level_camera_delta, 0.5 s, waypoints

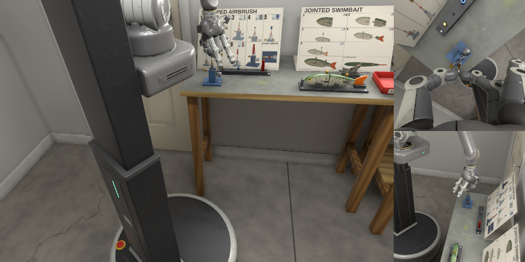R 34 511 1206, 1 100 1, 54 0 -84, 0, tips 0 -14 158, 30 113 167, 0 9 160, -30 106 171. Base. Camera 1471, -4 62 79, 100 7 0

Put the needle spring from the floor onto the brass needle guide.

R500512500501500500499t500502499i500500500m500497499 B500500500
